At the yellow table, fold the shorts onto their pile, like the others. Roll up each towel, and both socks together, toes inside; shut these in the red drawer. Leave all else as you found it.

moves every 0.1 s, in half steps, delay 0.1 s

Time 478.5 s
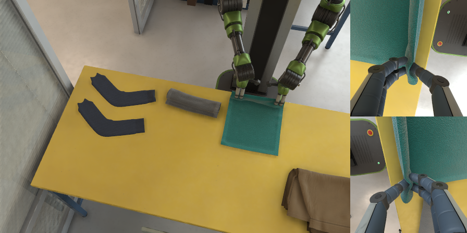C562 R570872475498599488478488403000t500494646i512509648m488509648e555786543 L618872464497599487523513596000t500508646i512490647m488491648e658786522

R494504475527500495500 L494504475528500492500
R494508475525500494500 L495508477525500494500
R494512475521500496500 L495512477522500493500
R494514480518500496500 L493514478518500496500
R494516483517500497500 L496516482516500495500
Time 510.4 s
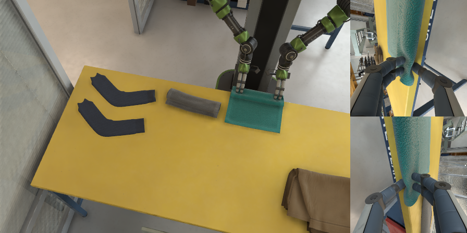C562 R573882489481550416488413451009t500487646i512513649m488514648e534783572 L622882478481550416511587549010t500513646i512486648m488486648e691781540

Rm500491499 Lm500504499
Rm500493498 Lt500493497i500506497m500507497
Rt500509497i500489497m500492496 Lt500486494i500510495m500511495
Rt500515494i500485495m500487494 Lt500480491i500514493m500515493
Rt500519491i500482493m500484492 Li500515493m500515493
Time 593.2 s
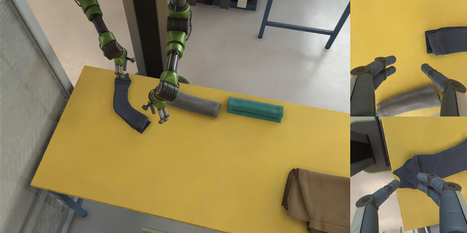C562 R417873514497599486478486404033t500474646i512524646m488525646e378784576 L469852435495598480437513577049t500533645i512467646m488467646e495786518

R495500492 B495501500
R495500489 B493501500
R493500485 B492501500
R491498482 B490502500
R491500478 B489502500
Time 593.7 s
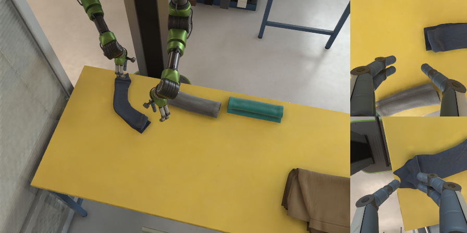C562 R417873515497599486478486404033t500474646i512524646m488525646e380784577 L470852438495598480437513577049t500533645i512467646m488467646e496786521

R488500474 B488502500
R488500470 B487502501
R486498466 B486502501
R486498466 B486502500
R485498465 B485502500
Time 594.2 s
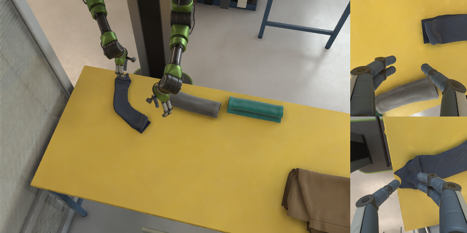C562 R418873515497599487478486403033t500474646i512524646m488525646e386785581 L473852444495598480437513577049t500533645i512467646m488467646e499786527

R484500463 B484503500
R483500461 B484503500
R483500461 B484503500
R483498461 L501500502 B483503501
R483498461 B484503501
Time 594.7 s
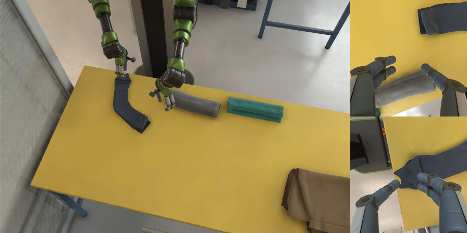C562 R418873514497599487478486403033t500474646i512524646m488525646e394786583 L477852453495598480437513577049t500533645i512467646m488467646e503786537

R482498464 B484502500
R485500465 B485502500
R483500466 B485502500
R484500467 B487502500
R487498468 B488502500
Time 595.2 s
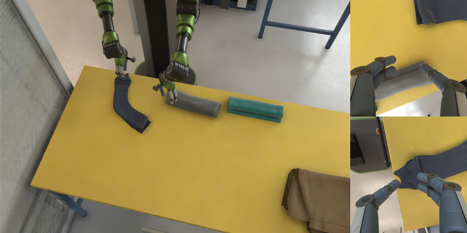C562 R418873514497599486478486403033t500474646i512524646m488525646e398787584 L480852461495598480437513577049t500533645i512467646m488467646e505786543

R489498471 B489502501
R490498473 B489502501
R490500480 B491502500
R492500484 B493502500
R493500485 B494501500
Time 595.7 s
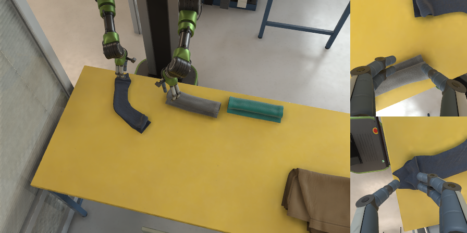C562 R418873514497599486478486403033t500474646i512524646m488525646e401787585 L482852466495598480437513576049t500533645i512467646m488467646e508786548

R495500489 B495500500
R496498493
hold
hold
R500500500
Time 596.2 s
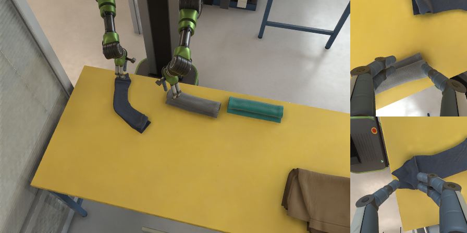C562 R417873513497599486478486403033t500474646i512524646m488525646e402787584 L482852467495598480437513576049t500533645i512467646m488467646e508786550

hold
hold
hold
R501498497500498500500t500501500
R501498490502494499500t500505499i500497500m500497500
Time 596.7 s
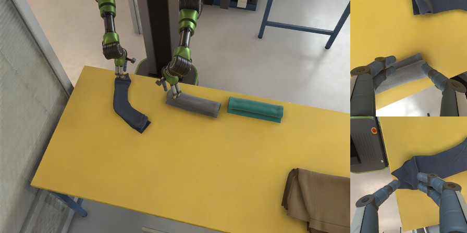C562 R417873513497599486478486403033t500474646i512524646m488525646e402787584 L483852467495598480437513576049t500533645i512467646m488467646e508786550

R500500481504490500500t500503500i500498500
R501500476506486499500t500504499i500498500
R500500474509484499500t500509497i500493498m500493498
R502500473508484497500t500502500i500499500m500499500
R502500477506486499500t500506499i500495499m500495499
